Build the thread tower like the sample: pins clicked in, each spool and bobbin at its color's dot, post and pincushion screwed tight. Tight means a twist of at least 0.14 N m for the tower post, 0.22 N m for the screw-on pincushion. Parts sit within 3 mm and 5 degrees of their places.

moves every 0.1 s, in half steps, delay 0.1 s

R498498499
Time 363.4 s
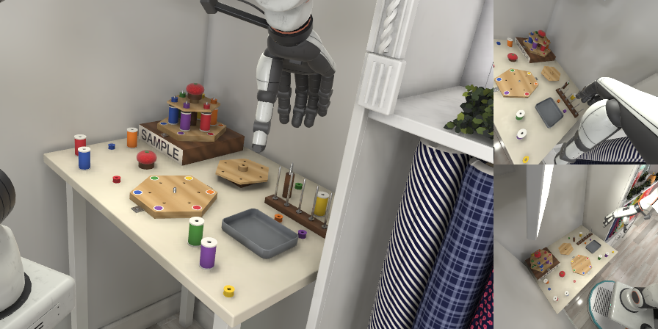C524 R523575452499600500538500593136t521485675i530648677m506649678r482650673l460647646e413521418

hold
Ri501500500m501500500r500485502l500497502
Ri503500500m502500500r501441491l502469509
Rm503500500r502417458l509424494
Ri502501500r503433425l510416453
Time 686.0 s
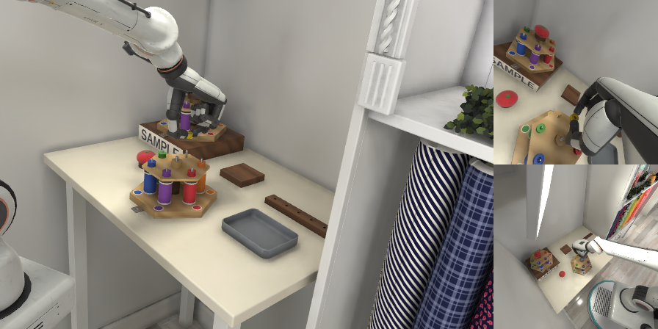C524 R481613527500600499573501568006t525545654i526580657m509564589r486561579l469559572e403520419

R496528511
R497520501
R499510497
hold
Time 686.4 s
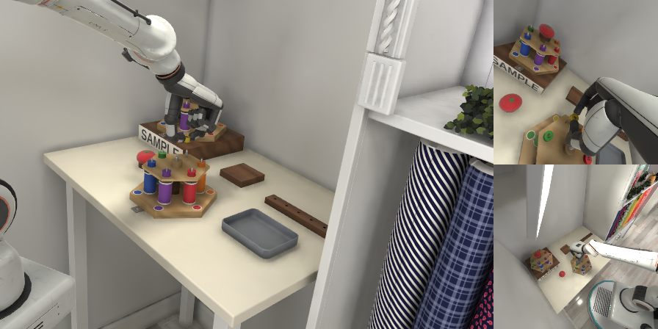C524 R479619531500600499573501568006t525545654i526580657m509564589r486561579l469559572e405520422

hold
hold
hold
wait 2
R504510501504500495500
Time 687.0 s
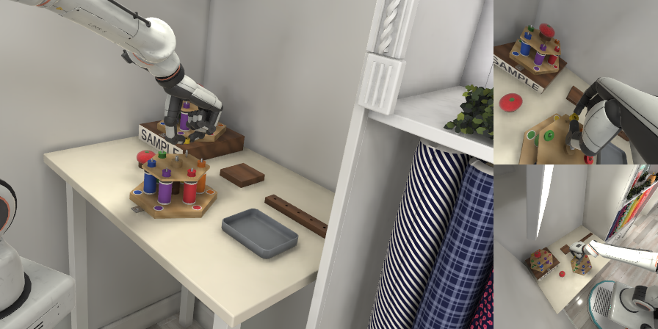C524 R479619531500600500573500568006t525545654i526580657m509564589r486561579l469559572e405520422

R506522502507500492500
R502526501506500494500t501508498i502491495
R499520497
R499520497
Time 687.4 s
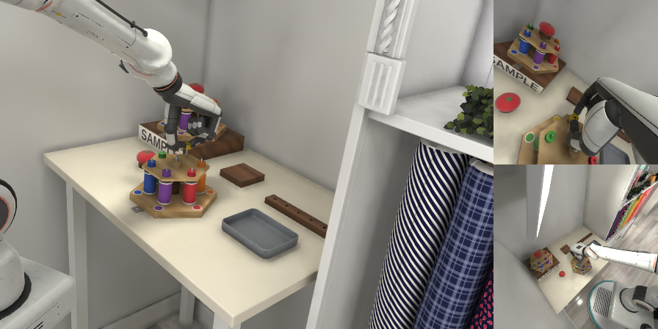C524 R480624531504600503573495568006t525545655i526580657m509564589r486561579l469559572e405520422

R499522497
R498520499
R498514499
R499508497
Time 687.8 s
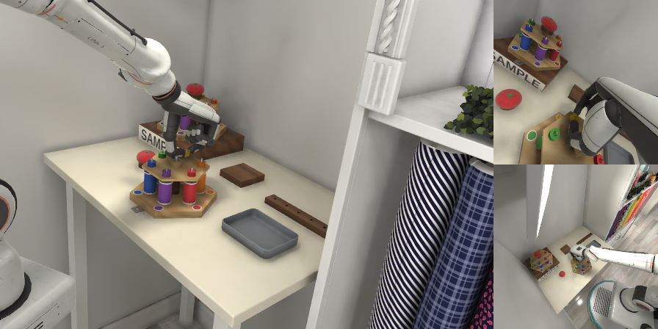C524 R480628531504600503573495568006t525545655i527580656m509564589r486561579l469559572e406520424

R501502498
hold
hold
Rt501507498i501493497
R500496500t500502499i500498499
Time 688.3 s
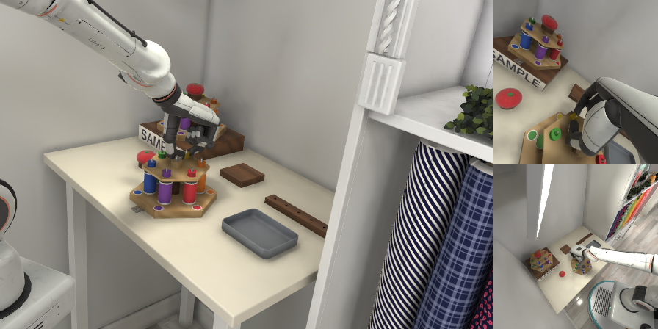C524 R480629531504600503573495568006t525545655i527580656m509564589r486561579l469559572e406520424

Rt500499500i500501500
Rt500499500i500501500
R499498497t500498500i500502500
Rt500498500
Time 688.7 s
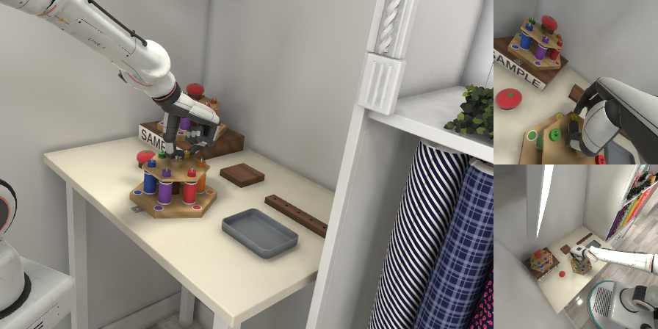C524 R480628531504600503573495568008t525543655i526582657m509564589r486561579l469559572e406520424

Rt500495500i499507499m500499502r500499502l500499502
Rt500497500i499508500m500499508r500496505
Rt500500499i499506500m500497510r500497508l501498507
R500492500t500503499m499499510r500499505l501498505
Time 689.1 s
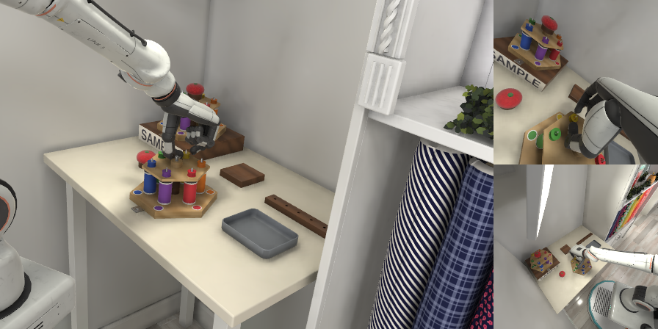C524 R480628531504600504573494568015t525539655i525590657m509562595r486558583l469558574e406520424

R500478500t500503500m499500507r500500503l500499503
R501462498m500501505r500500503l501498504
R501452498
R501450498r500500503l501499503
